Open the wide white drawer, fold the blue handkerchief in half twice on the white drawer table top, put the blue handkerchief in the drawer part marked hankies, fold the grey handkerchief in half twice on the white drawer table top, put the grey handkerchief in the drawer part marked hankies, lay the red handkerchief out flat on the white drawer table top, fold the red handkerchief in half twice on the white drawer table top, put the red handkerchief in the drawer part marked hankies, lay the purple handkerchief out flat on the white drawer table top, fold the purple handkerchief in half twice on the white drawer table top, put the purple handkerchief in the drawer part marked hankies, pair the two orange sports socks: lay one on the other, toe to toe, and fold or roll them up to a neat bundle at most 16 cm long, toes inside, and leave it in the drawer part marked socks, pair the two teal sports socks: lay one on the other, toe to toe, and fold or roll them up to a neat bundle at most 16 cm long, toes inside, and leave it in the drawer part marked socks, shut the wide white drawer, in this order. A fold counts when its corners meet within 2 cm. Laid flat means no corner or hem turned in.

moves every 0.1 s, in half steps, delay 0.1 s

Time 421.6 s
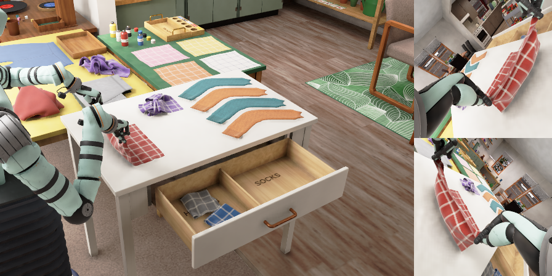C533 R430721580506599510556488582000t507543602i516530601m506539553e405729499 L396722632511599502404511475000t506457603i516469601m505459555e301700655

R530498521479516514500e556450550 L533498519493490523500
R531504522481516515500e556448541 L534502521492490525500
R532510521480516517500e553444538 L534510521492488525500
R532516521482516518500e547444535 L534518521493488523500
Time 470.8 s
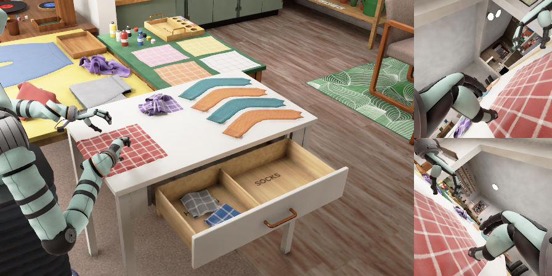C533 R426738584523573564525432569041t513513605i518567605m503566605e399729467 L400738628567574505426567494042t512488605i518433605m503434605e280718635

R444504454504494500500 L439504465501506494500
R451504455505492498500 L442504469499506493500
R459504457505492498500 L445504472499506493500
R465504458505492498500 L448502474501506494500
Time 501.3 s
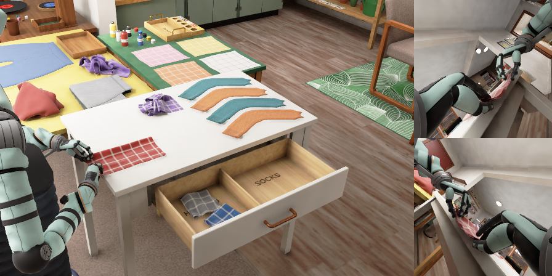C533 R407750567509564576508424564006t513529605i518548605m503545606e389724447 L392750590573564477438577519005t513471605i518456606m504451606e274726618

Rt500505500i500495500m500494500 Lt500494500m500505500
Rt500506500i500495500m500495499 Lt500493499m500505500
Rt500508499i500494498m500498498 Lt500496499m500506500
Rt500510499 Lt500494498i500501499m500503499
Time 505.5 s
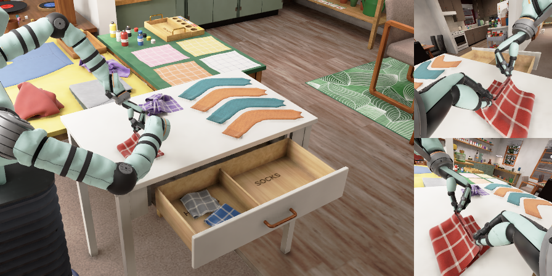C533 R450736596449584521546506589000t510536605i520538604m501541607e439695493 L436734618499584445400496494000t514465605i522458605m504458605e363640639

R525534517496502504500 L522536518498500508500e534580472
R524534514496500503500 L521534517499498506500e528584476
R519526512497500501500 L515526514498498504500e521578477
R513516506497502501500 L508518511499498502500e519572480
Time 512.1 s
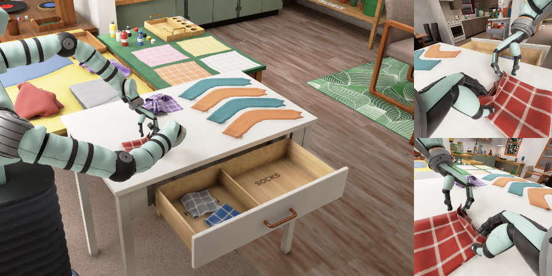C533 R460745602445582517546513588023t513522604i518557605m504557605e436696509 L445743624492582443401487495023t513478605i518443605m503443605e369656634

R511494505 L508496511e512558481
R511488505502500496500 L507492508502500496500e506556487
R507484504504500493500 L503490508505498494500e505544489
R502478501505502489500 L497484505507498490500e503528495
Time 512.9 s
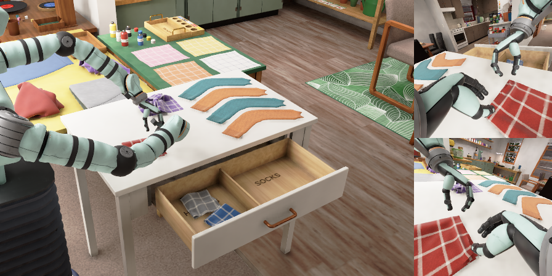C533 R464740605453585522546503589023t513522604i518557605m504557605e437694508 L450738627500586449400497494023t513478605i518443605m503443605e365654639

R495484497506502492500 L493486496504500491500
R495490497502500496500
hold
hold
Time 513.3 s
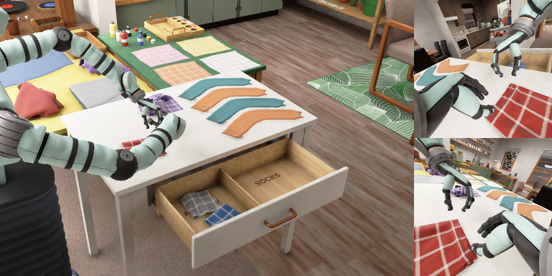C533 R464737605457587524546498589023t513522604i518557605m504557605e438694506 L450736627505587451400502494023t513478605i518443605m503443605e363653641

hold
L492500498
hold
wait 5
R485496495504502493500 L487498498505498498500
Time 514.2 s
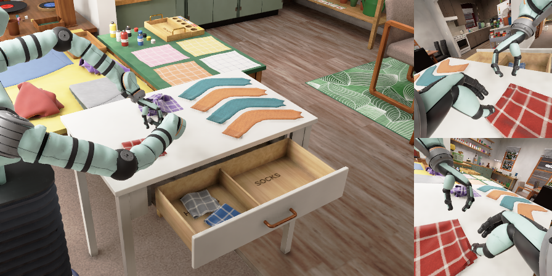C533 R464737605457587524546498589023t513522604i518557605m504557605e438694506 L450736627505587451400502494023t513478605i518443605m503443605e363653641

R474496494506502483500 L481494497512496499500
R463496493510502476500 L474488498516494499500
R454496493512502472500 L468482502521492497500
R452498494512502470500 L464478505523492498500
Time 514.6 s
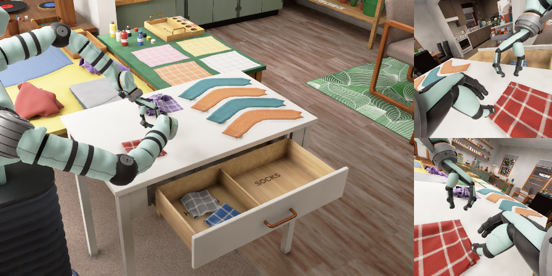C533 R460737605467590529547489588023t513522604i518557605m504557605e438695500 L447734628507591458400504492023t513478605i518443605m503443605e361648642

R453500495515504470500 L462476508523492498500
R458502495515502470500 L459474511522492500500
R462502496515502470500 L456472512522492500500
R466502496513502469500 L455470513523492498500
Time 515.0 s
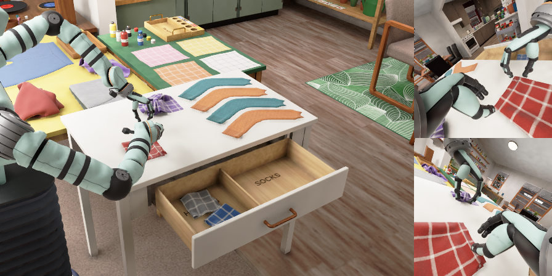C533 R453737604489591539544469584023t513522604i518557605m504557605e434703492 L440728630511596475401508487023t513478605i518443605m503443605e355638645

R469502496513502469500 L454470515523492498500
R472502497515502470500 L452468516522492500500e497460483
R479504496514504471500 L449466517522492500500
R488506496509504478500 L448464519519492498500
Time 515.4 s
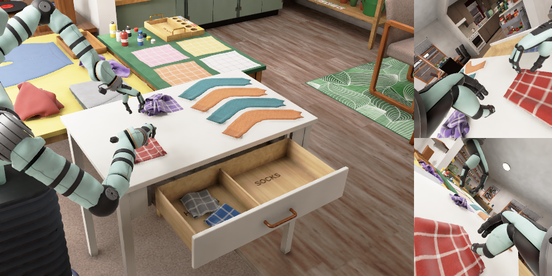C533 R448736604511587549536451579023t513522604i518557605m504557605e425715489 L431721634514599493402513483023t513478605i518443605m503443605e349628646

R492510498505502485500 L445464524513490496500e462488517
R494518499504500491500 L443460530507490495500e439506537
R496526500 L437456536504490493500e423516542
R496532500 L431452539503490490500e411518539
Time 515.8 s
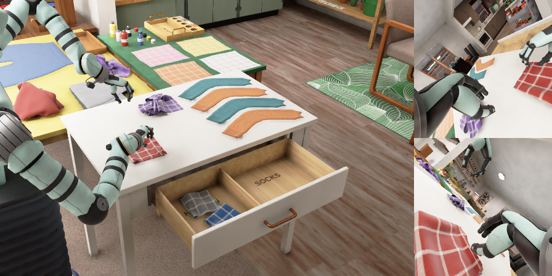C533 R447738604522582553531442576023t513522604i518557605m504557605e418721489 L420712640518598504404518477023t513478605i518443605m503443605e335623651

R496536498 L431450539502490492500e411522531
R496530498 L444458532501492494500e432520520
R497522496 L461472521500494496500e462516510
R497512496 L481486511
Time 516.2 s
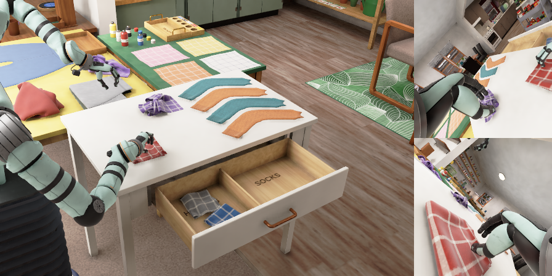C533 R447745605522582553531442576023t513522604i518557605m504557605e415723489 L407701649524597507408525471023t513478605i518443605m503443605e311626658

hold
R499502497 L499500497
hold
Rt500499501
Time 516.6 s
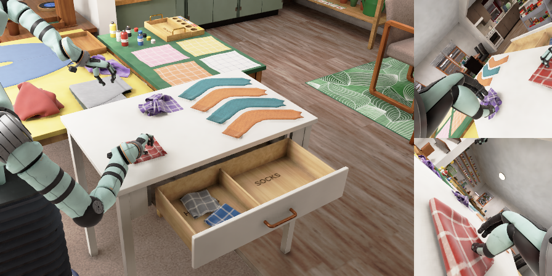C533 R447747604522582553531442576022t513523604i518557605m504557605e415724489 L405699651525597508408526470023t513478605i518443605m503443605e307627658

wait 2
Rt500498501
hold
R497504496t500497500
Rt500497500
R499504493
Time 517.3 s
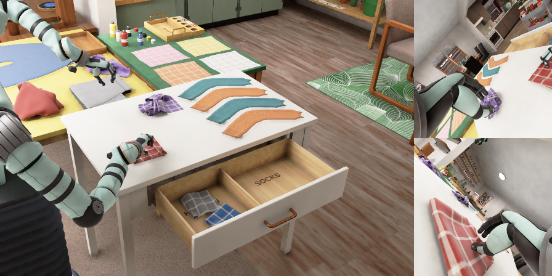C533 R447747604522582553531442576020t513524604i518557605m504557605e415724489 L405699650525597508408526470023t513478605i518443605m503443605e307627658

R501504489
R504502482t500495501
R505502476t499495501
R509502469t499494501
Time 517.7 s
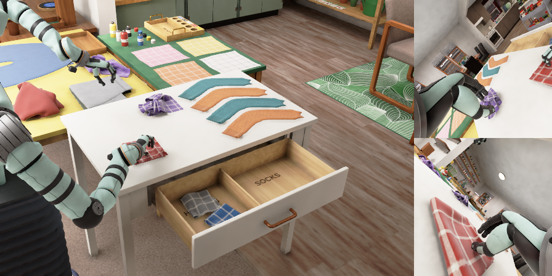C533 R448747602522582553531442576020t514524604i518557605m504557605e415724487 L405699651525597508408526470023t513478605i518443605m503443605e307627658

R512504463
R512504457
R515504452
R521504445t498494500
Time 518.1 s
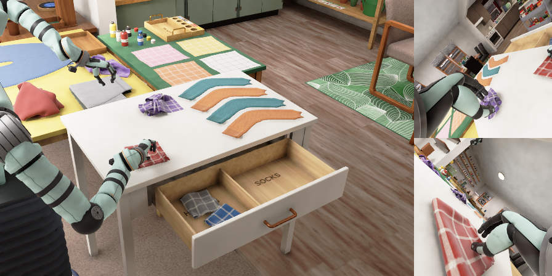C533 R450747594522582553531442576021t513523604i518557605m504557605e416722480 L405699651525597508408526470023t513478605i518443605m503443605e307627658

R521504439
R524504434
R525504432t498494501
R520504443
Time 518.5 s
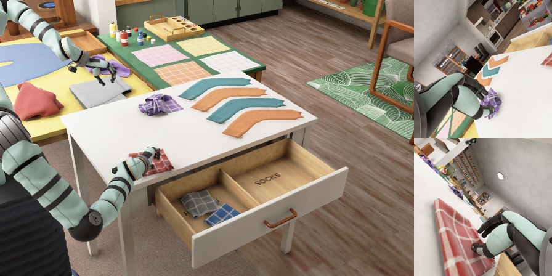C533 R456747579522582553531442576022t513522604i518557605m504557605e419716466 L405699650525597508408526470023t513478605i518443605m503443605e307627658

R514504458
R507504477t499494501
hold
R497504496
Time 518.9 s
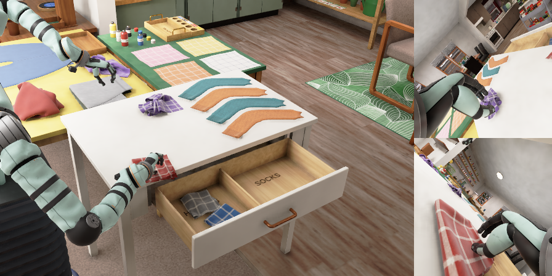C533 R459747574522582553531442575022t512522604i518557605m504557605e419714462 L405699650525597508408526470023t513478605i518443605m503443605e307627658

hold
hold
R497492496t499493502
R497480496
R498472499t500497501
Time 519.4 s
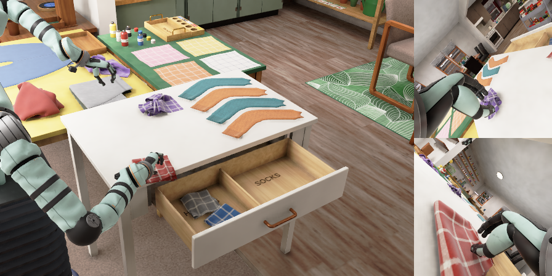C533 R459745574522582553531442576028t512517606i518557605m504557605e420712461 L405699650525597508408526470023t513478605i518443605m503443605e307627658

R496472500t501504499
R494472499t501506499e529474514
R496474498e529474514
R496484498
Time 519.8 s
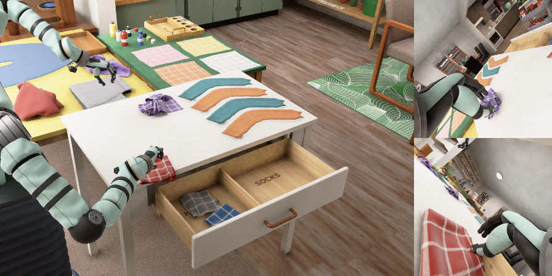C533 R459739574522582553531442576024t512520605i518557605m504557605e422710460 L405699650525597508408526470023t513478605i518443605m503443605e307627658

R496496498
hold
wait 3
R495502497
hold
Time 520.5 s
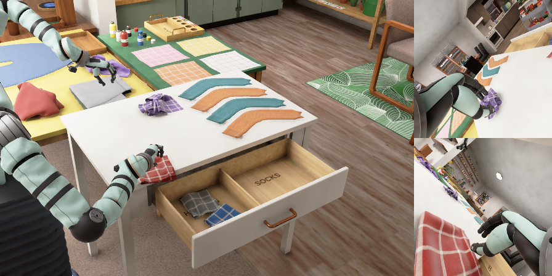C533 R459738574522582553531442576023t513522605i518557605m504557605e423708460 L405699650525597508408526470023t513478605i518443605m503443605e307627658

hold
hold
L496504498
R496500498 L496508498e521532511
R496498498e521502517 L498516499e514550516
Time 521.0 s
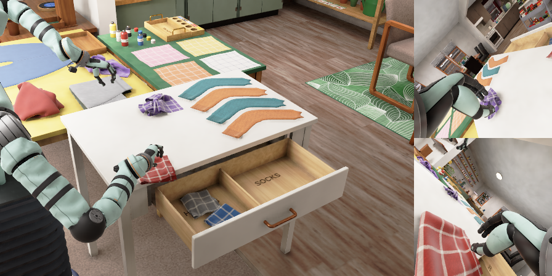C533 R459738574522582553531442576023t513522605i518557605m504557605e423708459 L405700650525597508408526470023t513478605i518443605m503443605e307627658

Re524508514 L496524498e516556517
Re527510513 L498528499e517558515
Re530512512 L498534499e517564515
Re531516513 L497536496e517568515
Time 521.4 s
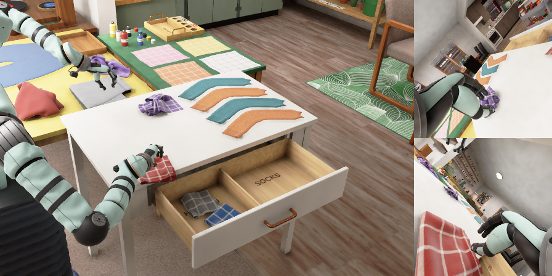C533 R459738574522582553531442576023t513522605i518557605m504557605e425711459 L405705651524597508408526470023t513478605i518443605m503443605e305638661

Re531518513 L497538496e517570515
Re531518513 L496540498e519570516
Re533518514 L497542496e519568516
Re533518514 L496540498e520570514
